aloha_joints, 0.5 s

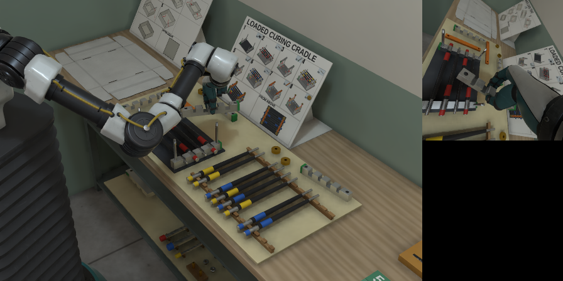R joints 21 54 93 76 -83 -37, 476 -447 156, -2 -3 -100, 74 67 -4, 15, tips 15 30 124, 23 60 125, 7 60 125, -10 43 56, -22 42 51. Torso joints 348. Base. Camera -828 -1203 1138, 70 41 -59, 50 -87 0
[0.371, 0.947, 1.629, 1.329, -1.448, -0.644, 0.15, 0.015, 0.030, 0.124, 0.023, 0.060, 0.125, 0.007, 0.060, 0.125, -0.010, 0.043, 0.056, -0.022, 0.042, 0.051, 0.348, 0.000, 0.000, 0.000]

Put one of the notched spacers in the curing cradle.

[0.153, 1.187, 1.720, 1.684, -1.380, -0.948, 0.00, 0.017, 0.052, 0.116, 0.022, 0.051, 0.122, 0.006, 0.047, 0.119, -0.010, 0.042, 0.056, -0.021, 0.041, 0.051, 0.348, 0.000, 0.000, 0.000]
